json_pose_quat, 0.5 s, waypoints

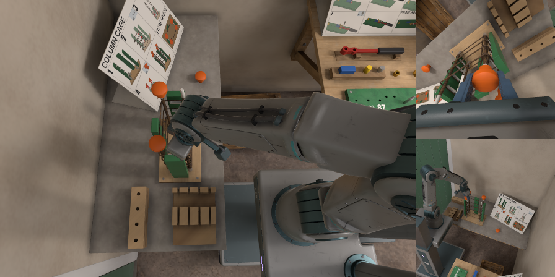R 377 -183 338, 16 -10 -98, 51 86 -1, 42. Base. Camera 330 33 1028, -2 -31 -95, -100 3 2
{"arm": {"position": [0.377, -0.183, 0.338], "rotation": [0.091, 0.264, 0.960, -0.028], "gripper": 0.042}, "base": [0.000, 0.000, 0.000]}

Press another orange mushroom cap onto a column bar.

{"arm": {"position": [0.377, -0.182, 0.355], "rotation": [0.085, 0.264, 0.961, -0.026], "gripper": 0.032}}
